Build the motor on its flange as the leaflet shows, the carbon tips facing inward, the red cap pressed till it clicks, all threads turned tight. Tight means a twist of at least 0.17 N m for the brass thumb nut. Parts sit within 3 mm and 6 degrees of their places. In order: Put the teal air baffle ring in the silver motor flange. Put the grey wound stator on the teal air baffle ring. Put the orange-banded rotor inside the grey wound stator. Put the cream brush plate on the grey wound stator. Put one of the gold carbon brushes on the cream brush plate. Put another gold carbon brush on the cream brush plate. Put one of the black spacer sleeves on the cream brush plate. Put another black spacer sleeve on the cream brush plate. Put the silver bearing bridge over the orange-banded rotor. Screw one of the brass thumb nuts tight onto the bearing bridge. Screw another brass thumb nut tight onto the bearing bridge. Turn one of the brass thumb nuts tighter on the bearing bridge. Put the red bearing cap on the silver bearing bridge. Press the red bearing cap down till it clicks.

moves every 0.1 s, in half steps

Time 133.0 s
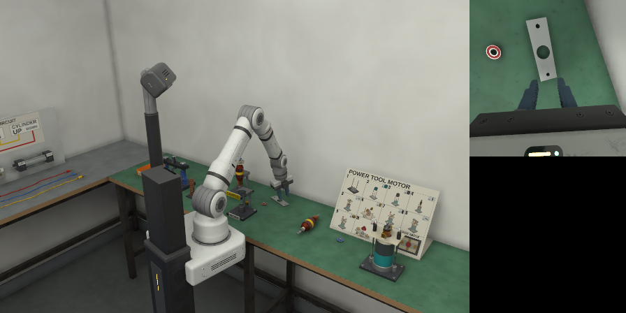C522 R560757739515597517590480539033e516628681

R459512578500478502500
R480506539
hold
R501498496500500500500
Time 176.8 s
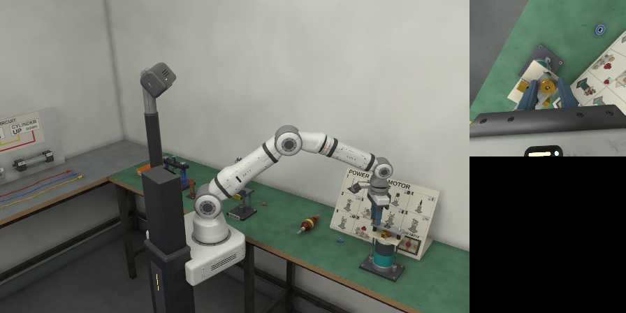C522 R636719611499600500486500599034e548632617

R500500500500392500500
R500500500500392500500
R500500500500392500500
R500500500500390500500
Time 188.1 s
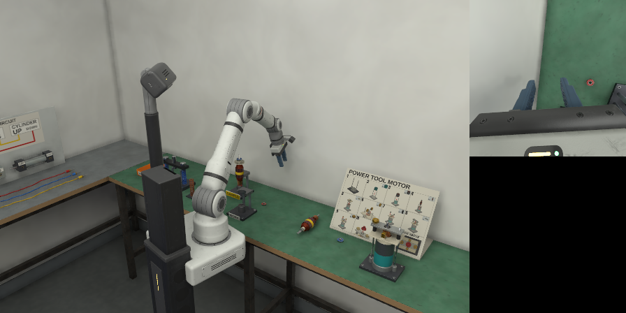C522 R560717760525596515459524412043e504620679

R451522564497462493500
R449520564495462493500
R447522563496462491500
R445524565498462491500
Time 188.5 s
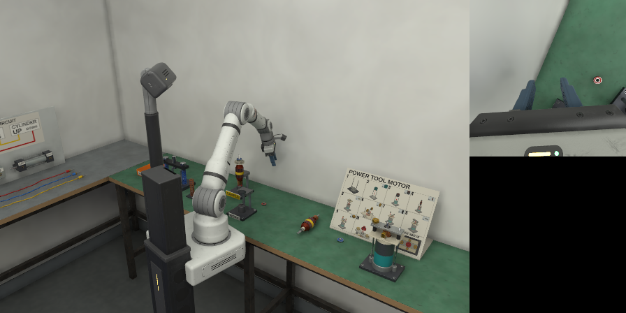C522 R549722773525595518486522404043e500625687

R445524565498464491500
R445524565498464491500
R441526564498462491500
R439528564498462491500
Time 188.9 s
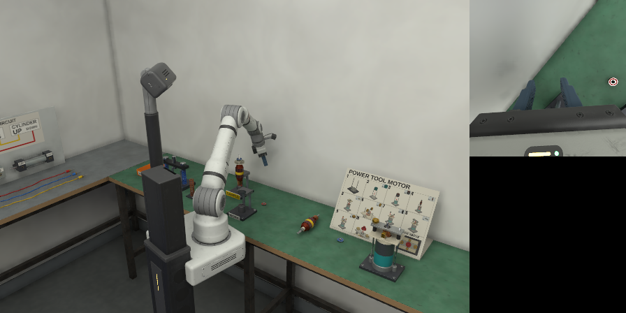C522 R538727787526594523514520403043e496631694

R437528563498462491500
R435530563496462491500
R433532563496464489500
R431534562498464489500
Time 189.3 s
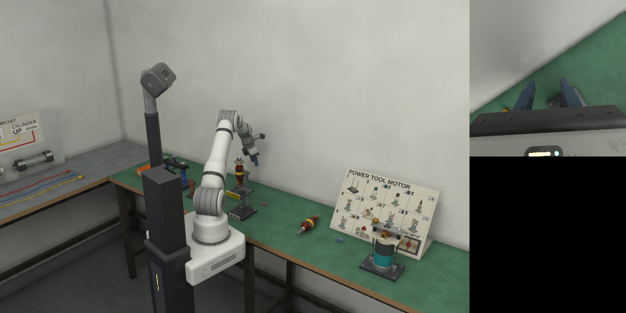C522 R524734800525593527540515410043e490640703

R429534562498462489500
R426534559498462489500
R422536558498462489500
R418540558498464489500
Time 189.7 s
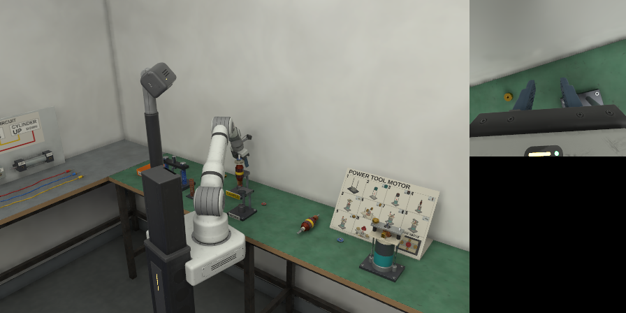C522 R508741813524592532564509424043e483650710

R414542555498464489500
R411544548500464490500
R408544544500464490500
R405544537500468492500
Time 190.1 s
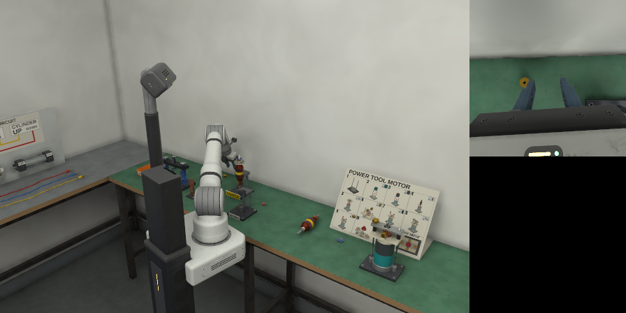C522 R490750823522590537582503443043e474662716

R409542530499474494500
R442528517500486498500
R478510506
hold
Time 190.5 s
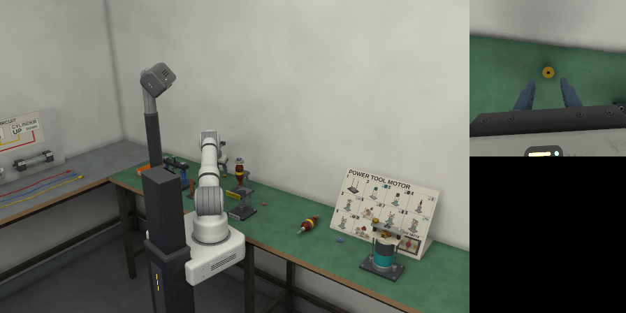C522 R477756828520590539588500453043e468669718

hold
R504520509500498500500
R511540516
R514550521
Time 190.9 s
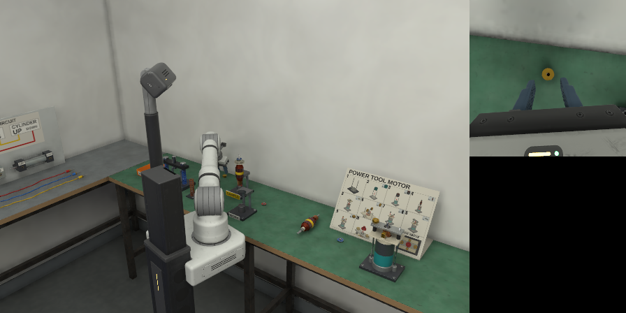C522 R478759829520590539589500454043e469674720

R512542521
R510532514
R506522509
R503510505
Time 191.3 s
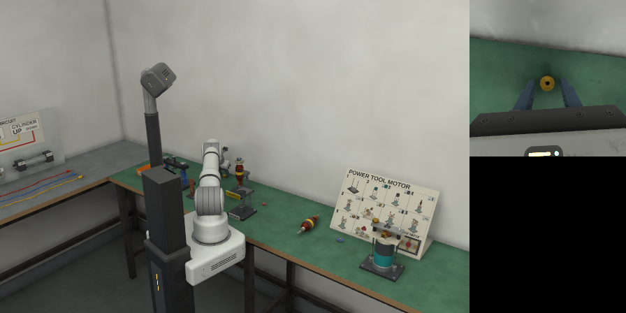C522 R480768832520590539589500454043e470685721

hold
hold
hold
R500500500500500500460
R500500500500500500460
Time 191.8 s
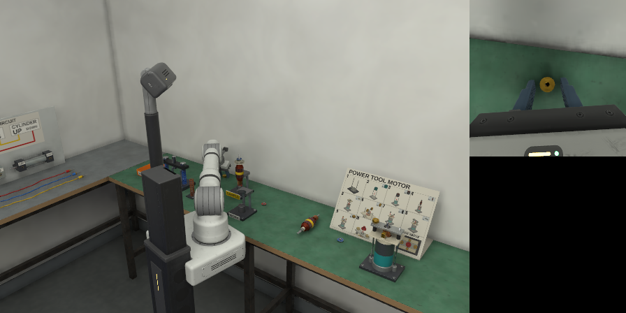C522 R480768833520590539589500454043e470686722

R500500500500500500460
R500498500500500500462
hold
hold
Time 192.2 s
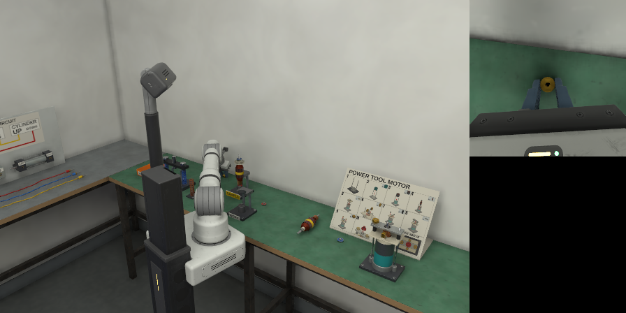C522 R480768833520590539589500454024e470686722

R503486496
R505460493
R515432485500502500500
R525414474500504500500
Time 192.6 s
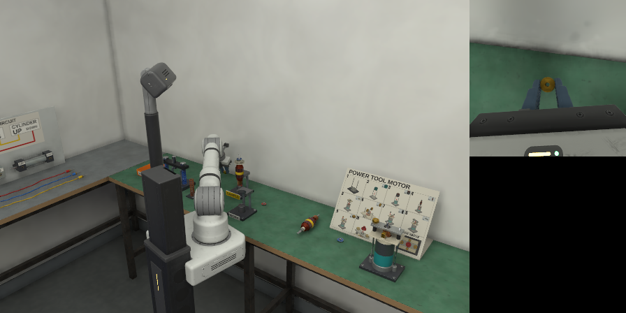C522 R483759831520590539588500453024e471678720

R536406462500506500500
R542408451498506500500
R548414442498508500500
R553422437498508500500
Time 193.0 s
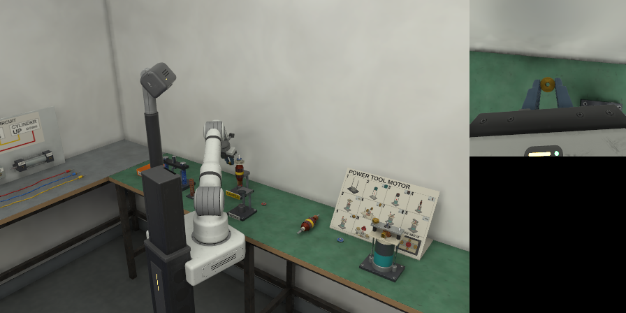C522 R492740820522590538586500449024e474655713

R556428431498508500500
R559434426498508500500
R560440422500510500500
R560444420500512498500
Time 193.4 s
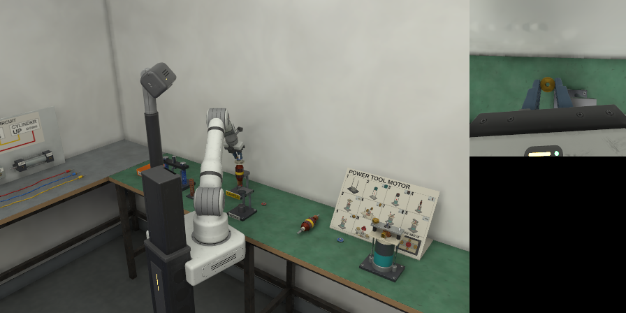C522 R503728807524590536583500445024e480636702

R560450418498512500500
R563454416498512500500
R565458415498512500500
R565462413498514500500
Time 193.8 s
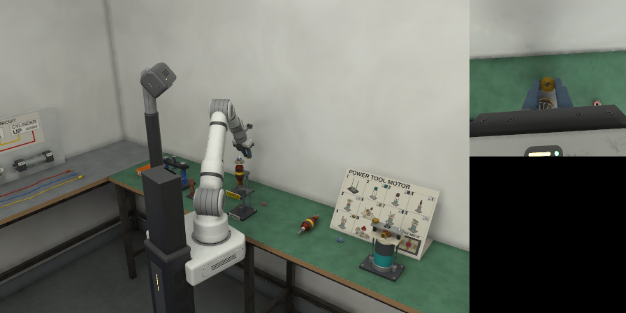C522 R518717787528590534578499437024e484622688

R565466413498514500500
R565468413498514500500
R566470411500516500500
R564472408500516500500
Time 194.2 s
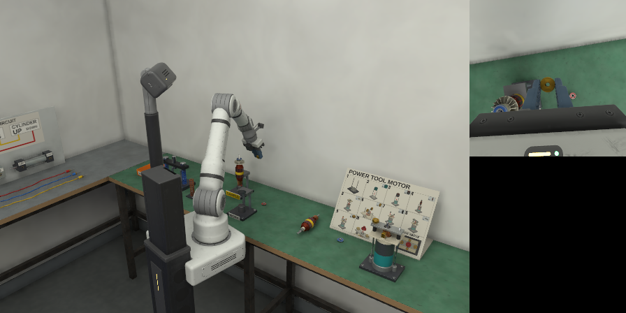C522 R531711768531590530570500429024e488613675

R566474409498516500500
R566476409498518500500
R566480409498518500500
R566482409498518500500
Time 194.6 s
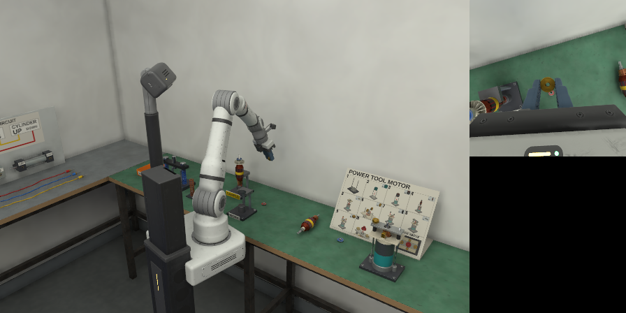C522 R545706749535590526561499421024e490607663

R567482407500520500500
R567484407500522500500
R567486407498522498500
R567486407498520498500
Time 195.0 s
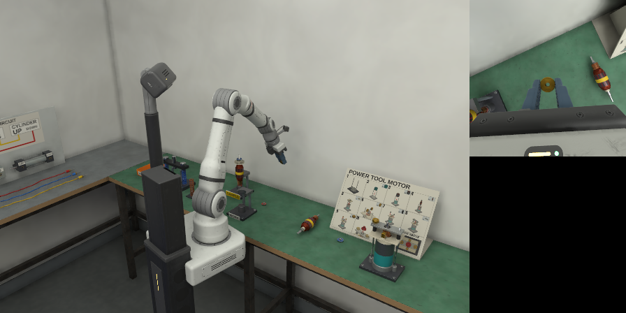C522 R558704732538590521550499413024e492603653

R565488406498522500500
R567488407500522500500
R567492407500522500500
R567492407500522500500
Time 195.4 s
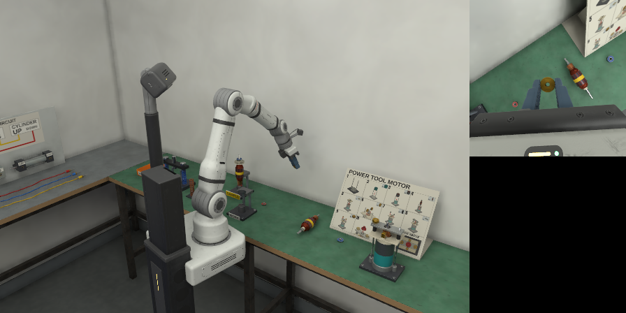C522 R572701712540590515536499407024e493601645

R565494404498524500500
R565494404498524500500
R567494405498524500500
R567496405500524500500
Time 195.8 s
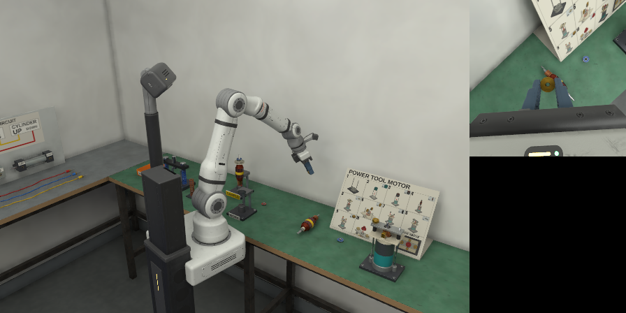C522 R587700690542590507518499402024e496601640

R567498405500522498500
R567498407498522498500
R565498406498522500500
R565500406500522500500
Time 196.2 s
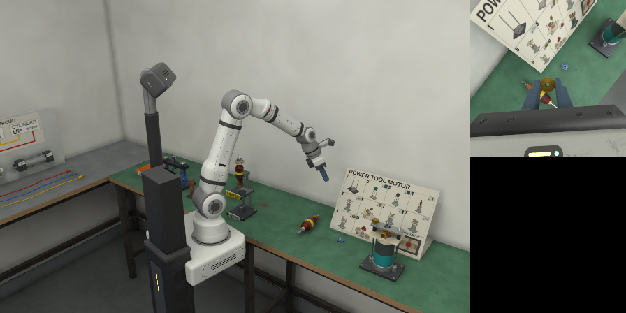C522 R601700670543590500502499400024e501602637

R567502405500522500500
R567502405500522500500
R567502407498520500500
R565502406498518498500
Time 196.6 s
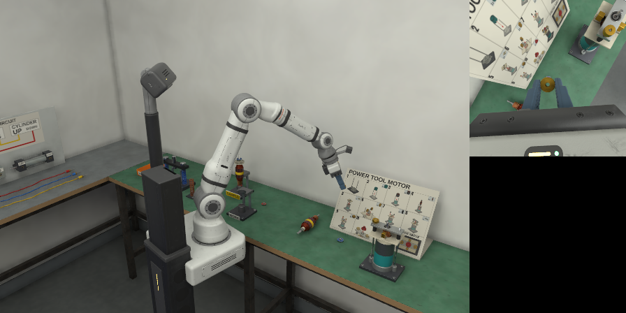C522 R615701651542591494487499401024e510604633

R565504406500518498500
R565506406500518500500
R567508407500518500500
R567508407500516498500
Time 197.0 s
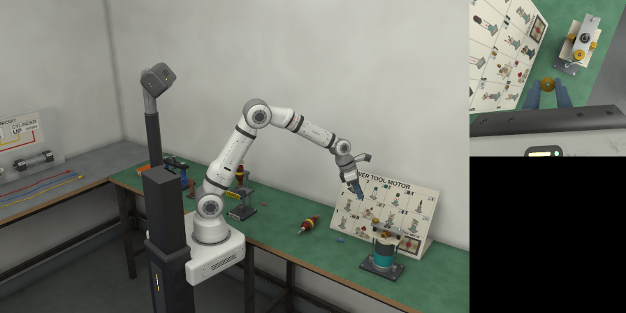C522 R629702631541591489474500403024e520609628

R565508406498516498500
R565508406498514500500
R566512409500514500500
R568514409500514498500
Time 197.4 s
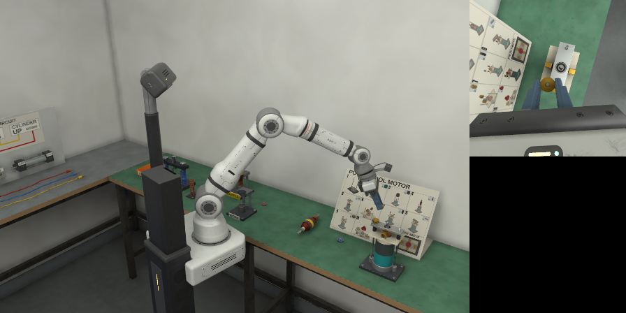C522 R643705612539591485464500407024e531616622

R565516413500512498500
R562518418498510500500
R551524436498508500500
R529532465
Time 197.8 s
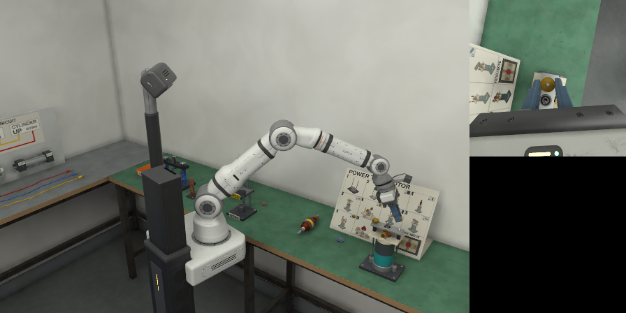C522 R655709596538591482458499409024e543626616

R510528488500502498500
hold
hold
hold
hold
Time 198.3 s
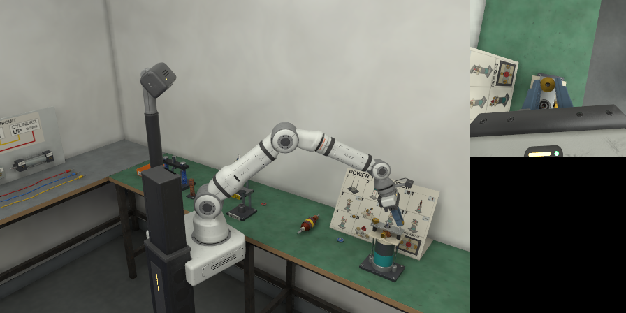C522 R655712596539590482458500409024e545628615

R500500500
R500502500
R500506500
R500510500
R500512500
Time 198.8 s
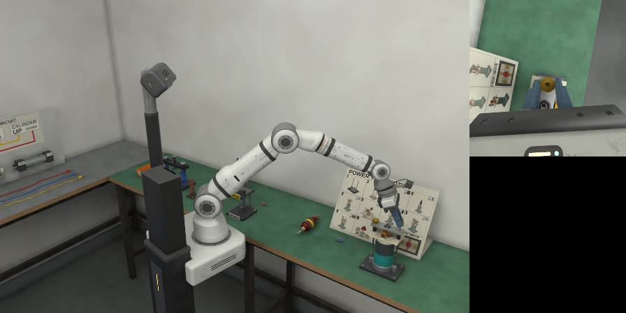C522 R655713596539590482458500409024e545629615

R500512500
R498510500
R498510500
R498510500
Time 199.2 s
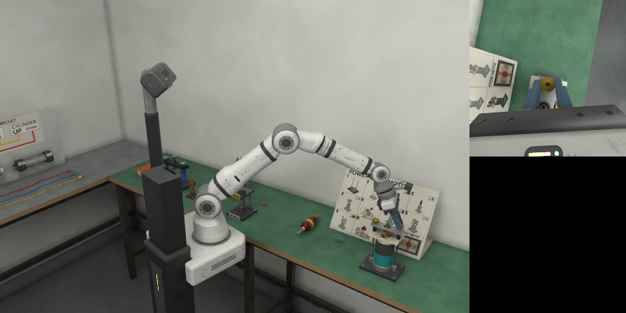C522 R655715596539590482458500409024e546629615

R500512500
R500512500
R498508500
R498504502
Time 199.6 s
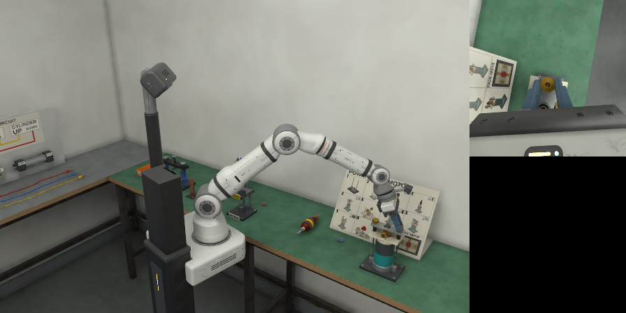C522 R655717596539590482458500409024e546630615

R500500500500500500500
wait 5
R498500500500500500512
hold
hold
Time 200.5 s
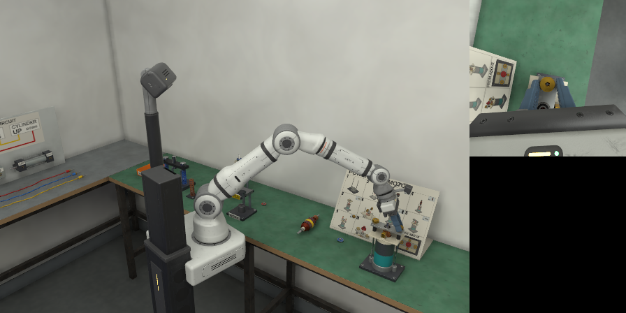C522 R655718596539590482458500409029e546630615

hold
hold
R500500500503500507500
R500502500509500518500
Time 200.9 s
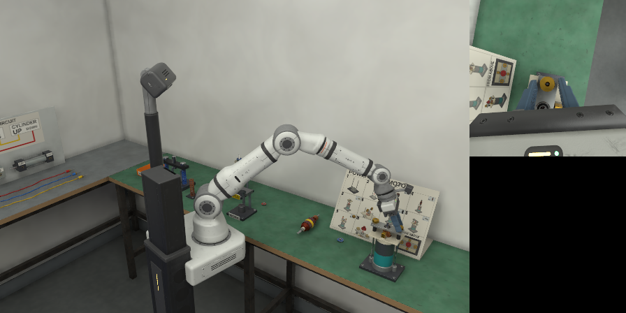C522 R655717596536592483458500409036e547630614

R500504500513500527500
R500504500513500529500
R500502500513500529500
R498502500513500529500
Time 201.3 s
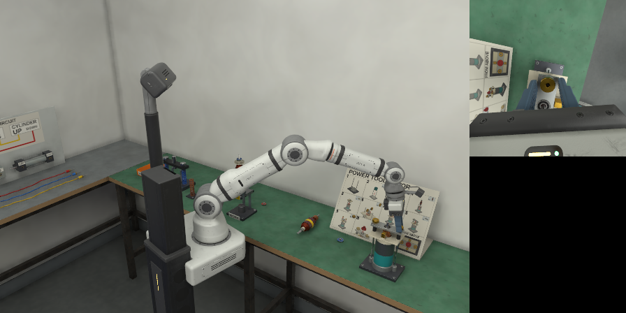C522 R655718596516598492458500409036e554640612

R500502500513500529500
R500502500513502527500
R498502502510500520500
hold
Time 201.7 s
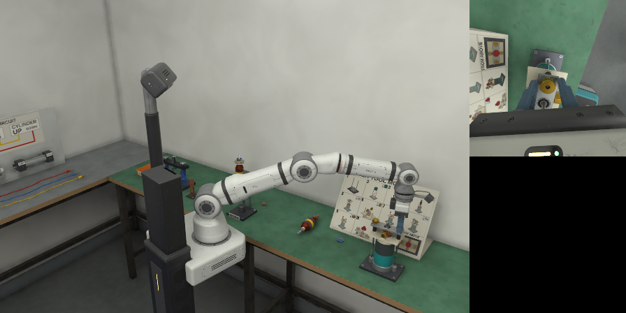C522 R655719596500600500458500409036e562656609

R498498500502500502500
hold
hold
R500500500500500500464
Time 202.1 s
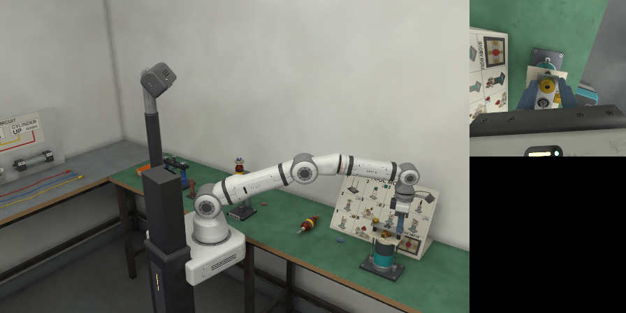C522 R655718596499600500458500409036e563657609

hold
hold
hold
R500500500
